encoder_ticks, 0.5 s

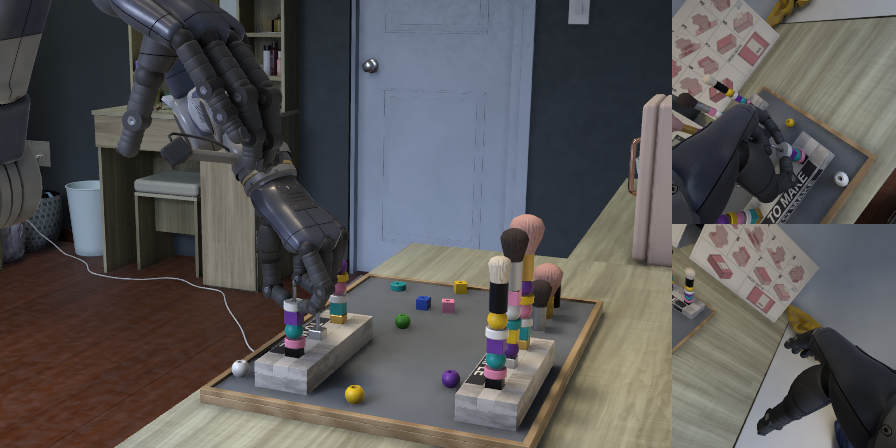R joints 0 28 12 119 2 -111 -12, 460 -245 1098, 0 0 -100, 100 0 0, 96, tips 15 -12 123, 21 106 124, 4 106 125, -13 107 122, -28 104 102. L joints 51 25 -101 101 5 -63 34, 418 19 885, 0 0 -100, -92 40 0, 8, tips 17 -31 106, 18 -63 107, 6 -45 65, -10 -42 57, -21 -41 52. Torso joints 698. Base. Camera 822 -856 1198, -37 90 -22, 92 38 1
2047,2370,2189,3405,2069,788,1916,96,15,-12,123,21,106,124,4,106,125,-13,107,122,-28,104,102,2623,2329,904,3193,2100,1327,2435,8,17,-31,106,18,-63,107,6,-45,65,-10,-42,57,-21,-41,52,698,0,0,2048

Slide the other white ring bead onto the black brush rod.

2047,2370,2189,3405,2069,788,1916,96,15,-12,123,21,106,124,4,106,125,-13,107,122,-28,104,102,2620,2330,908,3198,2101,1320,2434,14,17,-27,107,18,-68,108,6,-45,65,-10,-42,57,-21,-41,52,698,0,0,2048
